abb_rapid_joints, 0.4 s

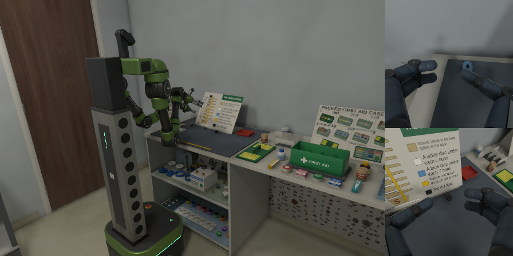R joints -25 11 139 -11 -91 112, 557 -133 1044, 70 -49 -53, -49 -86 15, 46, tips 0 -32 130, 12 31 131, -12 31 131. L joints 0 25 85 30 -58 66, 809 215 893, 84 26 -47, 16 -96 -24, 36, tips 0 27 130, 12 -26 131, -12 -26 131. Torso joints 515. Base. Camera -877 -1376 1507, 69 65 -32, 67 -74 -6
T_ROB_R: MoveAbsJ [-25.4,11.2,138.8,-11.5,-90.5,111.9], vmax, fine, tool0;
T_ROB_R: g_MoveTo 46.4;
T_ROB_R: Set_thumb [0.0,-32.3,129.7];
T_ROB_R: Set_index [11.5,31.0,130.8];
T_ROB_R: Set_middle [-11.5,31.4,130.6];
T_ROB_L: MoveAbsJ [0.3,25.0,85.3,29.6,-58.3,65.5], vmax, fine, tool0;
T_ROB_L: g_MoveTo 35.6;
T_ROB_L: Set_thumb [0.0,26.7,129.9];
T_ROB_L: Set_index [11.5,-26.0,130.7];
T_ROB_L: Set_middle [-11.5,-25.9,131.0];
Set_torso [514.9];
Set_base [0.0,0.0,0.0];

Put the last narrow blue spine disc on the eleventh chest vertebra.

T_ROB_R: MoveAbsJ [-25.4,11.2,138.9,-11.5,-90.6,111.9], vmax, fine, tool0;
T_ROB_R: Set_thumb [0.0,-33.0,129.7];
T_ROB_R: Set_index [11.5,31.2,130.9];
T_ROB_R: Set_middle [-11.5,31.2,130.5];
T_ROB_L: MoveAbsJ [-0.1,31.8,70.7,39.4,-56.7,51.9], vmax, fine, tool0;
T_ROB_L: Set_thumb [0.0,27.2,129.9];
T_ROB_L: Set_index [11.5,-25.9,130.8];
T_ROB_L: Set_middle [-11.5,-26.6,131.0];
